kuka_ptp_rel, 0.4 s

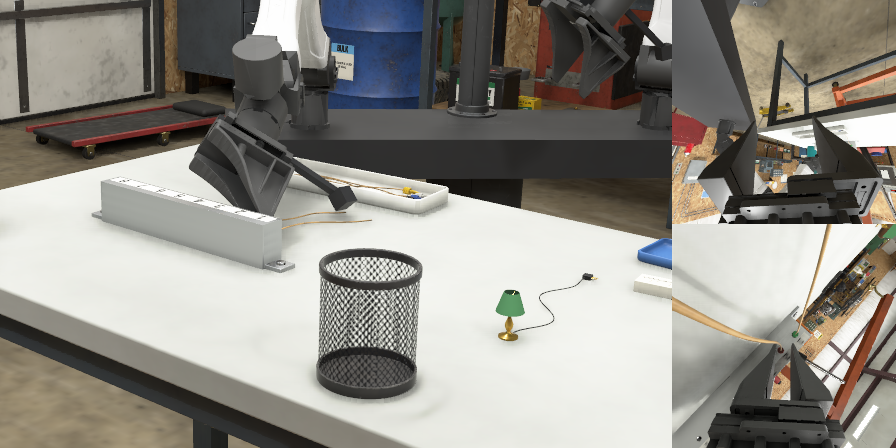R joints -13 47 91 -28 93 58, 695 -417 31, 90 -26 -34, 42 45 79, 20. L joints 37 -8 118 43 61 -31, 270 68 109, 4 -62 -78, 97 21 -13, 75. Camera 1857 -494 389, -95 13 -30, 13 99 3

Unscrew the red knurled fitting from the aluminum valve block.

R: PTP_REL {A1 3.24, A2 0.60, A3 -12.21, A4 21.65, A5 10.71, A6 -14.88}
R: GRIP(3.0)
